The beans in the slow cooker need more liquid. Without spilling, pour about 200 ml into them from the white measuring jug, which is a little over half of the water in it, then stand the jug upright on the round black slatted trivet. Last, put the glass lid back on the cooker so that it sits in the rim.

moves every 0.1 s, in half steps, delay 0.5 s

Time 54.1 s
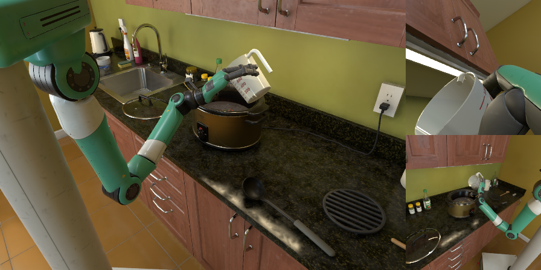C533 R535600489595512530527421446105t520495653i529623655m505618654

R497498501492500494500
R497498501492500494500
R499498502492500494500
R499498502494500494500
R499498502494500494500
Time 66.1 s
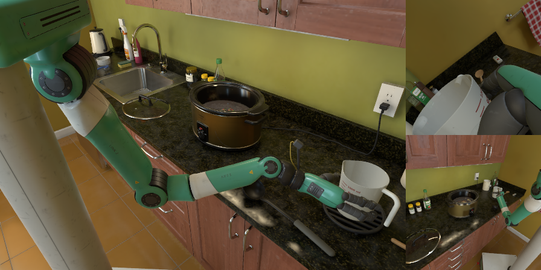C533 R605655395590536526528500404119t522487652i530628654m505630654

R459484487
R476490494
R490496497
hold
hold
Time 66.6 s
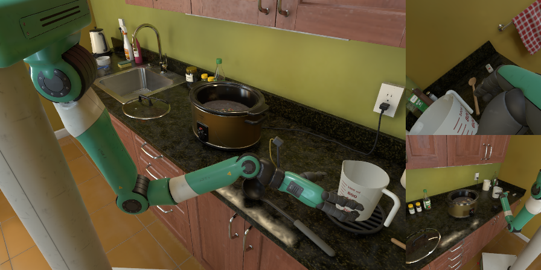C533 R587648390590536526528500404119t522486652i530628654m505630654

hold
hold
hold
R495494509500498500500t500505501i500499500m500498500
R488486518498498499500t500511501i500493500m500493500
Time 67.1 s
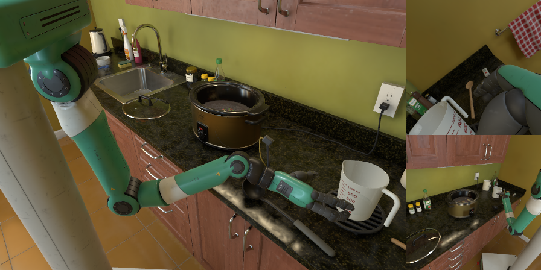C533 R582646389590536526528500404119t522486652i530628654m505630654

R475474534495496497500t500516501i500489500m500487500
R466464550490492497500t499513500m500487500
R457456563488490496500t499512500i500491499m500487500
R453448570489490494500t500513500i500488500m500488500
R453450570489490494500t500515500i500487500m500488500
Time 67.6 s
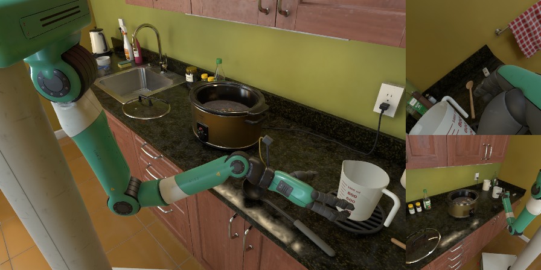C533 R582645390590535527528500404118t522489653i530626655m505629654

R459456564488490496500t500513500i500487500m500488500
R466464555490490497500t500509500i500488500m500488500
R470468547493492496500t500499500i500498500m500499500
R466464555493490496500t501512498i500491499m500496499
R459460564490488497500t500501500i500497500m500496500
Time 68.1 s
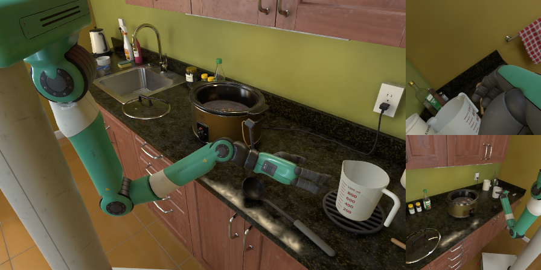C533 R571634405589535529535490407077t521511653i529608654m506609654

R462464559490490497500t500502500m500495500
R468468551492490498500m500500501
R467470553492490498500t501512498i500492499m500498499
R463468560492488498500t500499500i501500500m500498500
R462468562492488498500m500498500
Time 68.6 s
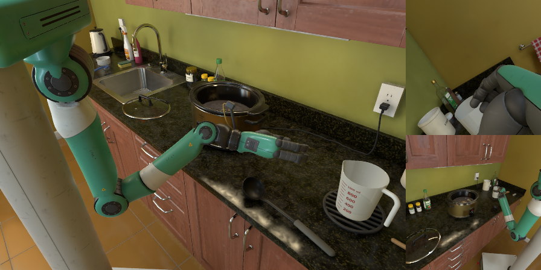C533 R561623421588535533542481411051t522525653i529594654m506598654

R463472560492488498500i500504501
R467476557492488498500
R469478554492488498500
R465478561492486498500
R461478565491486500500
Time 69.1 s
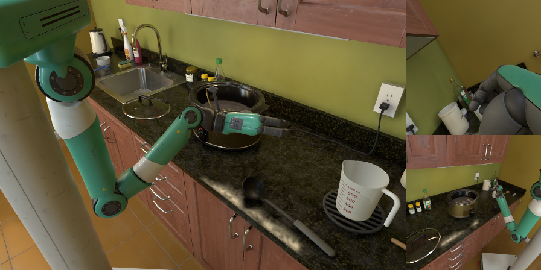C533 R550614437585536538549472417044t522528652i530590654m506593654

R463480560491488500500
R468484555494488499500
R465484561493486501500
R461484568491484500500
R463488564491486500500
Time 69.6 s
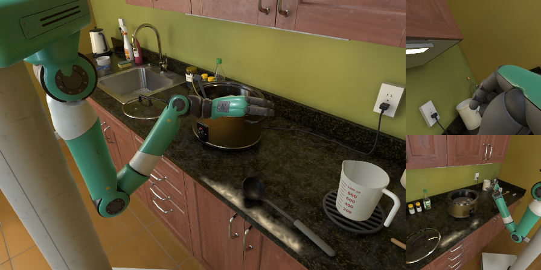C533 R540608454581538544557465426050t521523653i530593655m506593654

R465490556493488501500
R464492558493486501500
R461492563490486502500
R460494567490486502500
R458494566490484502500
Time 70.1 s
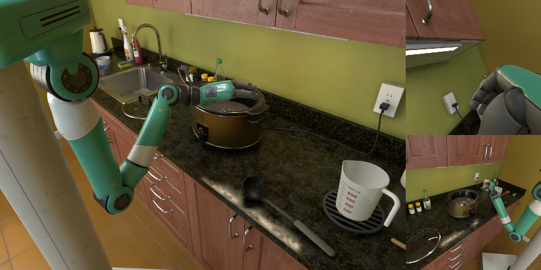C533 R530604471576542550565459436050t521523653i530593655m506593654

R462496559491486500500
R464498555493486501500
R458500561490484502500
R450498568488484501500
R453498563490486502500
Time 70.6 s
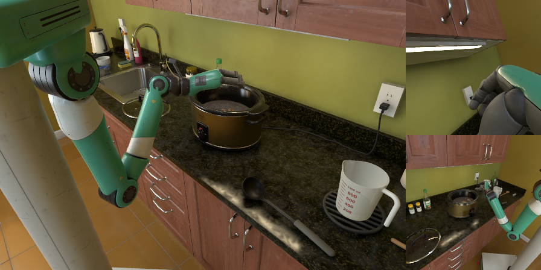C533 R519602489569547555572454448050t521523653i530593655m506593654

R460500553492486502500
R457502554490486502500
R452502560488484501500
R447502565488484501500
R446504562490484502500
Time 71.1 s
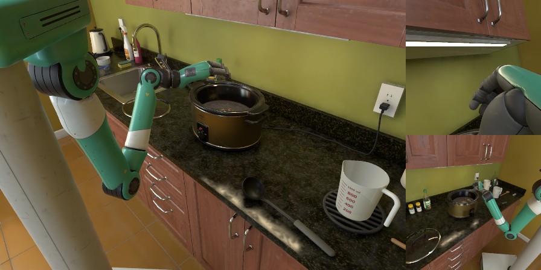C533 R506602506562552559578450462050t521523653i530593655m506593654

R451504553491486500500
R457502547491488500500
R448504554490486502500
R440508561488482501500
R442506557488482501500
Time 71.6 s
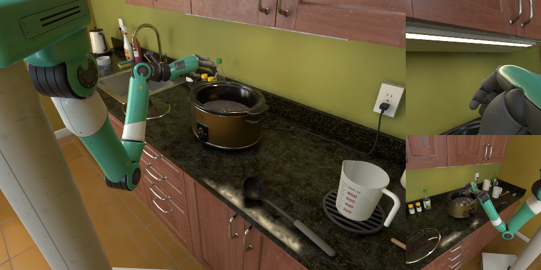C533 R493602523553559561582448478050t521523653i530593655m506593654

R447506549488486501500
R448506547489486499500
R445508548489486499500
R440510552488484501500
R435512554487482500500
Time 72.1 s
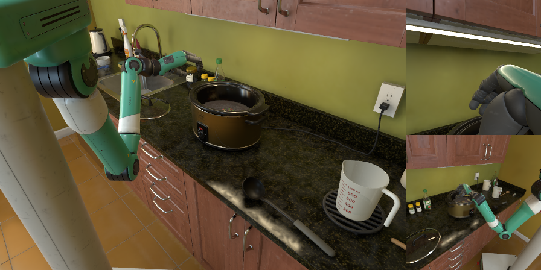C533 R478604538545565561584446495050t521523653i530593655m506593654

R440510548488484501500
R447510540490486502500
R443512542489484499500
R436516547488482498500
R436518547487482500500
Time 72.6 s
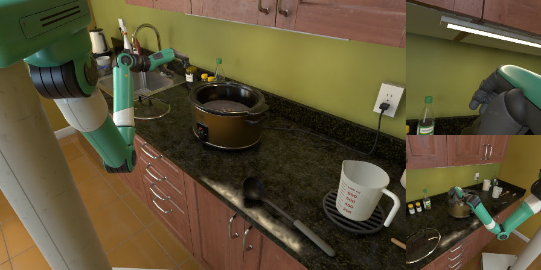C533 R462607552538572559583446513050t521523653i530593655m506593654

R439518542487484500500
R443516538488486501500
R447520535488486501500
R443524538487482500500
R437528541485480499500
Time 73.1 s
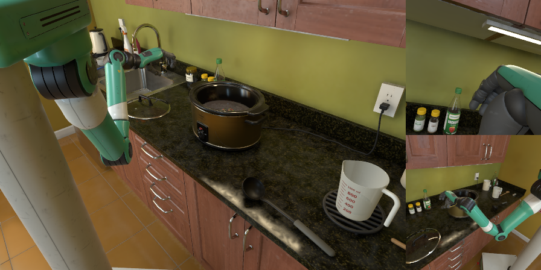C533 R445611565530578555579448531050t521523653i530593655m506593654

R442526537487484500500
R449528532488486501500
R448536533486484501500
R442546537483480502500
R443550535483480502500
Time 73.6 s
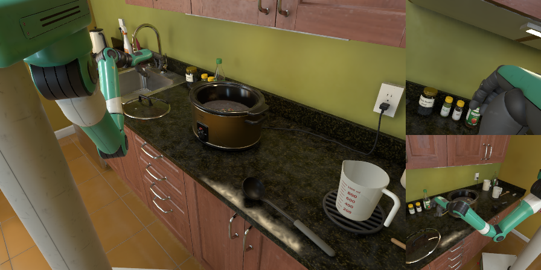C533 R429618575523585548573452549050t521523653i530593655m506593654

R452548531483484502500
R467538523487488502500
R482522513495492502500
R493510505497496501500
hold
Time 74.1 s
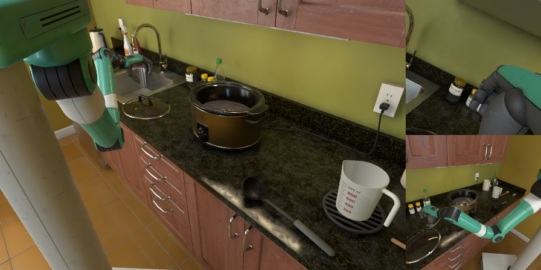C533 R413628585516591538564461567050t521523653i530593655m506593654

hold
hold
hold
R501508503t500503500i500496500m500498500
R502518505t500509500i500494500m500492500
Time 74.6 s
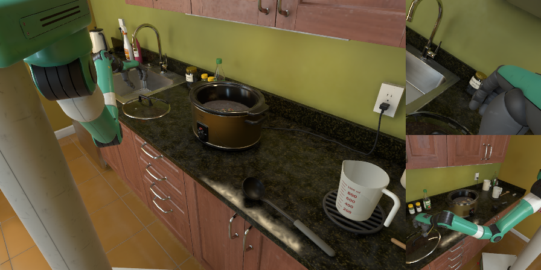C533 R406636589513594531558468575050t521523653i530593655m506593654

R506532510t500511500i500494500m500489500
R507542513t500504500i500494500m500495500
R508548515502500501500t500503500i500494500m500496500
R508546515502502501500i500497499m500499500
R506544514t501510498i500494498m500496499
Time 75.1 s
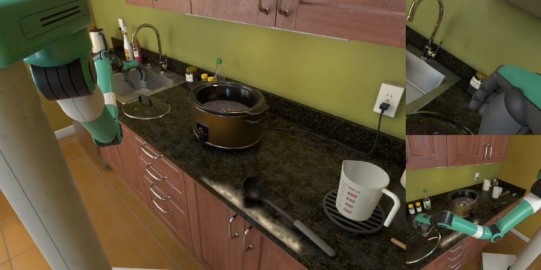C533 R406637589513594531558468575047t521524653i530591655m506592654

R504540514t500502500i500499500m500499500
R505536512t500505499i500495500m500498500
R504534509t499497501i500502501m500501501
R504530509
R504526509
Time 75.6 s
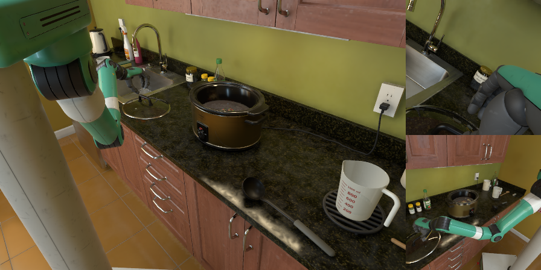C533 R408649593513594531559467574030t521532653i529582654m506583654

R502520508
R502516505t500499500
hold
R502502501
hold
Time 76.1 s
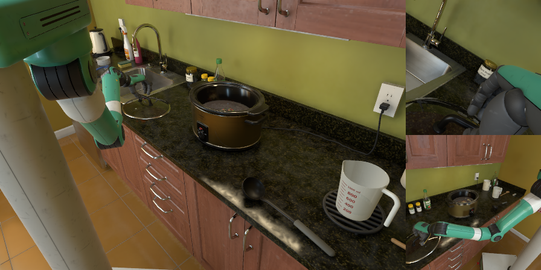C533 R409659596513594531559467574027t521535653i529581655m506582655

hold
Rt500503500i500497500m500497500
Rt500505500i500495500m500494500
Ri500495500
Rt500504500i500495500m500494500
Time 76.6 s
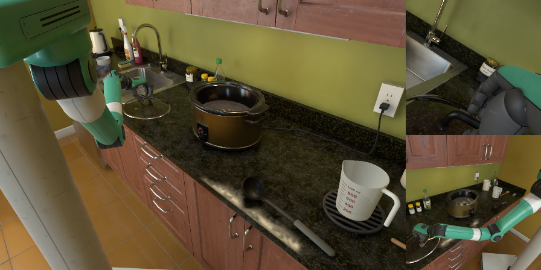C533 R409662597513594531559467574028t521534653i529582655m506582655

Rt500504500i500495500m500494500
Rt500504500i500495500m500494500
Rt500499500i500494500m500494500
Ri500494500m500494500
Ri500494500m500499500
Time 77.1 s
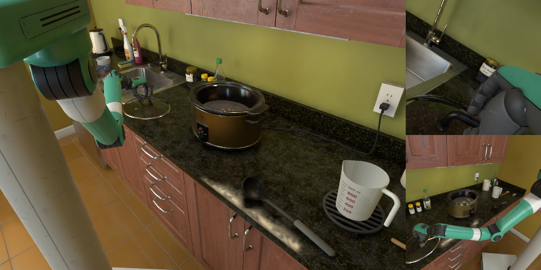C533 R409661597513594532559467574018t521538653i529577655m506577655

Rt501515496i500492497m500496498
Rt503530490i500485493m501492495
Rt505540483i499478488m501488493
Rt505537484
R500496500i499477489m501488494
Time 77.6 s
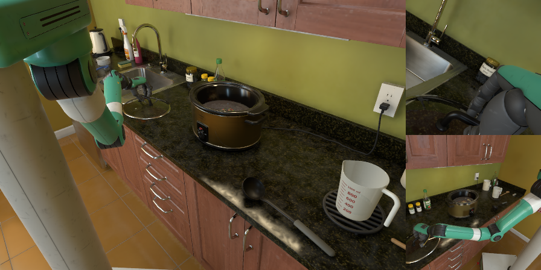C533 R410661597513594532559467574011t521538653i529570655m506569655

hold
hold
hold
Ri491482491m500487493
hold
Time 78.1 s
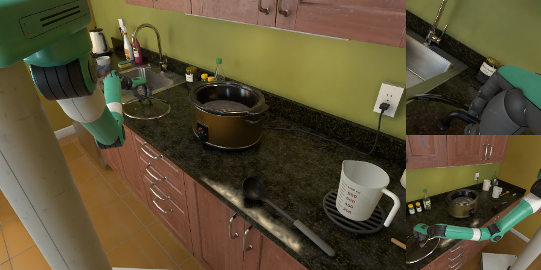C533 R409662597513594531559467574004t521543652i527569654m506568654

R500492500
R500488500
R500488500t506534485i495480490
hold
hold
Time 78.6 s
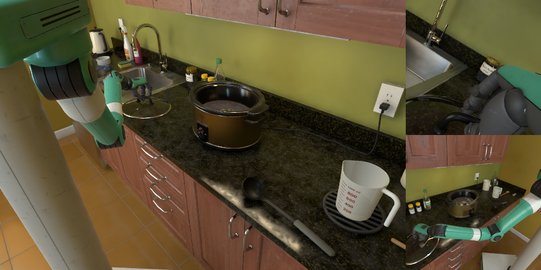C533 R409662597513594531559467574003t522544652i536565653m507569655

R501484498
R505470496
R508448493502502501500
R512426490502504501500
R515406490500504500500t508533486i498479490
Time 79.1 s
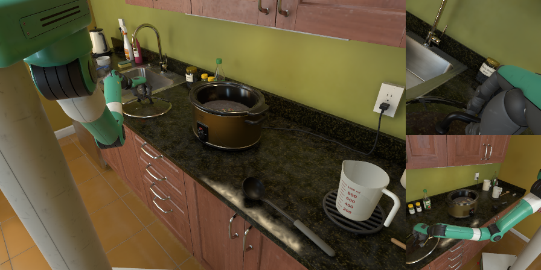C533 R410661597513594532559467574002t520545652i532567653m507568654

R517398486499504502500
R519396485499504502500
R522394485499504502500
R529398479499506502500m500493497
R537404472500506500500
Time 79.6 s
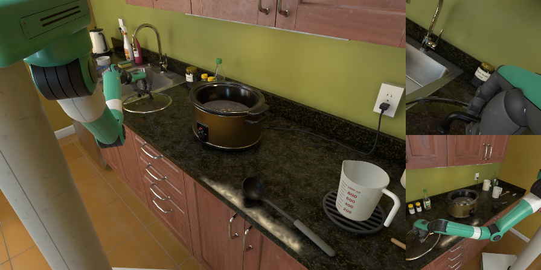C533 R412649596513594532561467572002t520545652i531567654m507567654

R550416466500506500500
R558426459499508502500
R569440451499508502500
R576454448498508499500
R580466443498508499500
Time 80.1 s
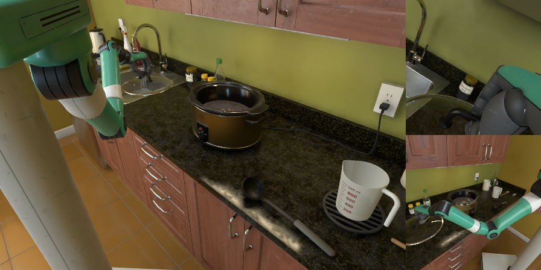C533 R418622591512594532564468570000t522547651i525567653m507564652

R581474441498508499500
R584478441498508499500
R583480442500510500500
R581482441500510500500t505531486i504478490
R582484440498508499500
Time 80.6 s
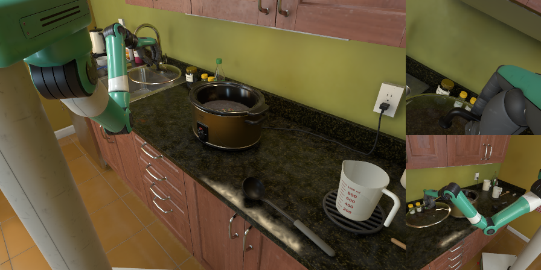C533 R437606578514594531569468565000t522547651i525567653m507563653

R584488441498508499500
R584492441498508499500
R584496441498506499500
R584498441500506500500
R581502441500506500500
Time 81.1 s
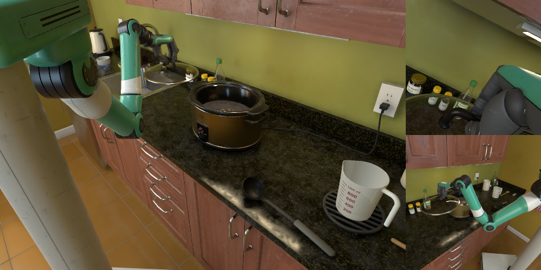C533 R460601562516594530574468559000t522547651i525567653m507563653

R581506441498506499500
R582510440498506499500t505531486i504477489
R584508441500506500500
R581510441500506500500
R580510443499506497500
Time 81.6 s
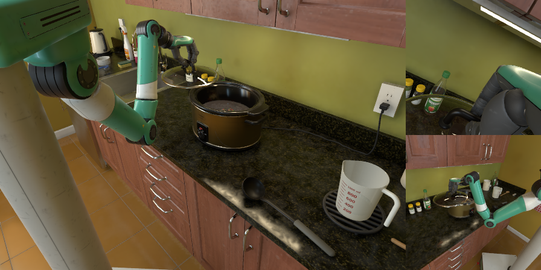C533 R483601546518594529577468555000t521547651i525567653m507563653

R573508448499506497500i500478490
R560506455
R541502470500504500500
R524498481t503530487i496481491m500493496
R509496491t505531487i495482492m500490495
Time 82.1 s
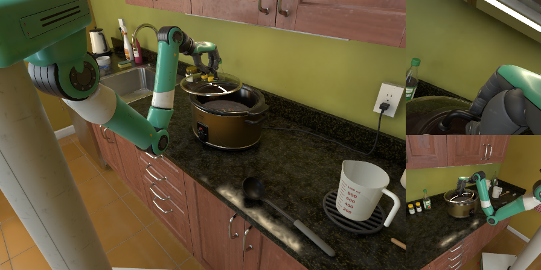C533 R506605529519594528580468551000t521547651i528566653m507564653

hold
Rt507529487i491486493
hold
Rt508529487i492484492
Rt509528487i495479490m501490495
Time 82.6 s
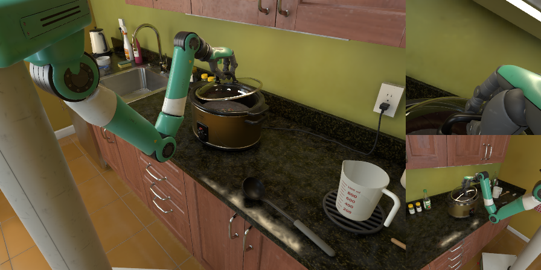C533 R519607520520594527582468548000t520550650i537563652m507564653

R500496500
R500500500
Rt510528487i496478489m500490495
hold
hold
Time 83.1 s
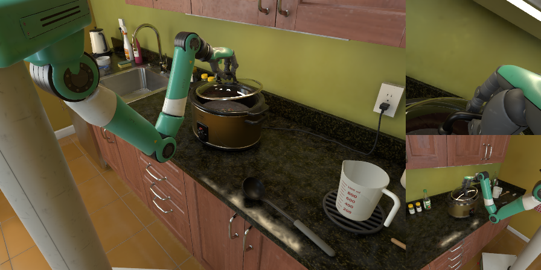C533 R519607520521594527582468548000t520552650i537564653m506563653

R498500499501502503500
R498504499502504505500t511529487
R498508499503506506500
R499508497505508507500
R499510497504508509500
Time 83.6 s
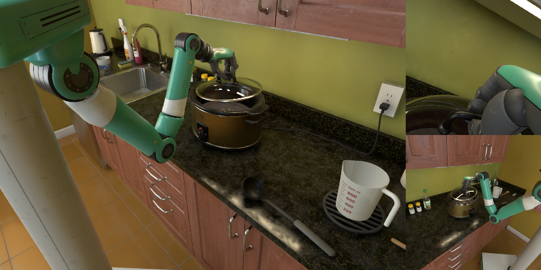C533 R519608521521594527582468548000t519552650i532564653m506562653

R499510497504508509500t512529487i497477489
R500508500502506508500
R500504500503504506500
R500500500
Rt513529486i499475487m500493496
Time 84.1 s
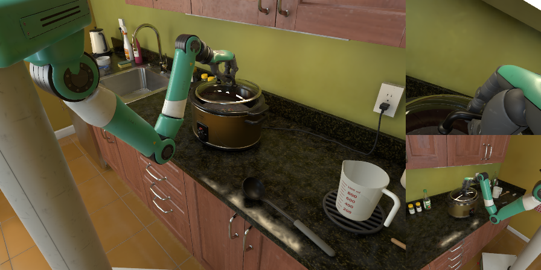C533 R518611520517594529586472543000t519552650i532564653m506562653

hold
hold
R499500497499500502500
R501508498
R501512498499500502500
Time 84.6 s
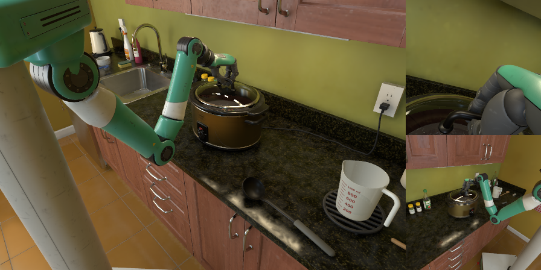C533 R518614521512594531589476539000t519551651i530565654m506562653

R500510500
R498508499t514530486m501494497
R498506499
hold
R500500500
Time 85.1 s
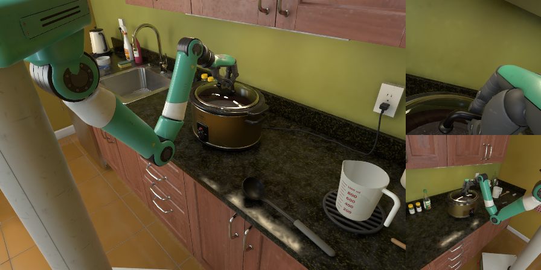C533 R518615520511595531589477539000t519551651i529564653m505561652

hold
hold
R500496500
hold
hold
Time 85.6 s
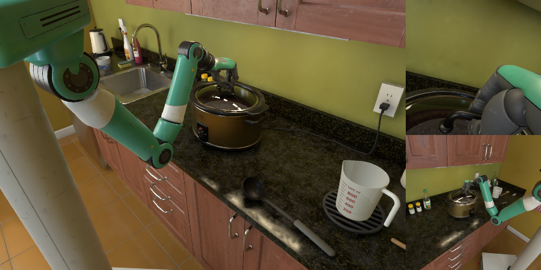C533 R518618521511595531589477539000t520551651i529564653m505561652

hold
hold
hold
Rt514530486i499475487
Rt514529486i499476487
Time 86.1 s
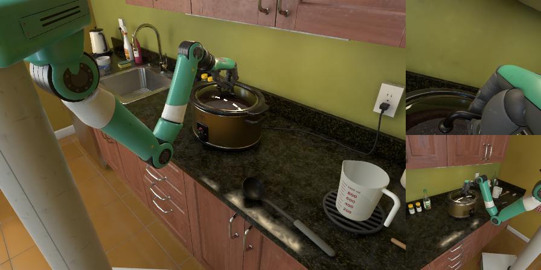C533 R518618521511595530589477539000t520552651i529564653m505561652

Rt513528487i499477489
R500500500t506513495i499489496m501498499
Rt498498499i500502500m500501500
Rt498497499i500502500m500502500
Rt499497500i499503500m499502500
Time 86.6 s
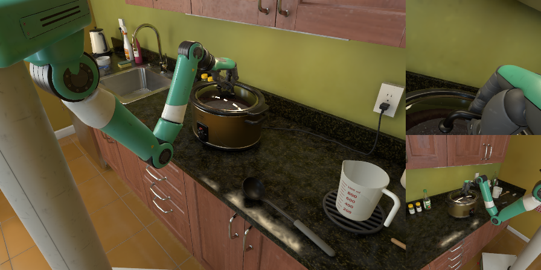C533 R518618521511595530589477539000t521552651i530564653m505560652

Rt499497500i499503500m500503500
Rt500497500i499503500m500504500
Rt500490501i500510500m500514501
Rt501484502i500515501m500517501
Rt501481502i500517501m500517501
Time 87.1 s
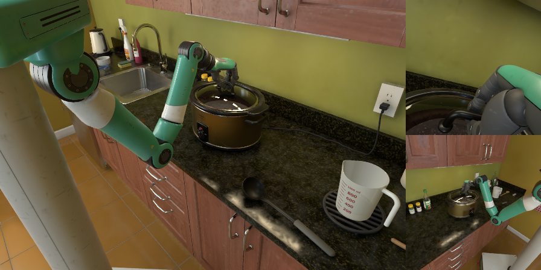C533 R518618521511595531589477539000t520549650i531566654m506562652

Rt501488502i500512501m500514502
Rt501494501
Rt501496501
Rt501496501
Rt501496501
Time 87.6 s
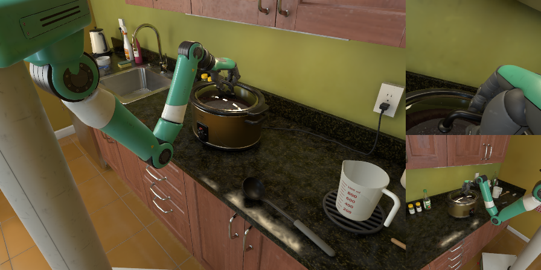C533 R518618521511595530589477539022t520536652i530579654m505577653

Rt501496501
hold
Rt500496501
Rt500496501
Rt500495501
